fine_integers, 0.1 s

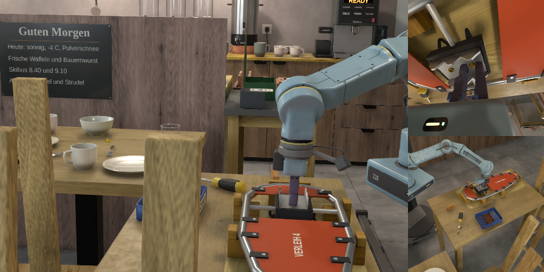R 619 373 76, 1 0 -100, 44 90 1, 14. Base. Camera 1077 1417 445, -25 -95 -21, -97 25 2
61930,37279,7571,7017,30527,65,1413,0,0,0

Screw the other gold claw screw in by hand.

61598,37417,7561,-573,31337,-72,1413,-9,-14,-1
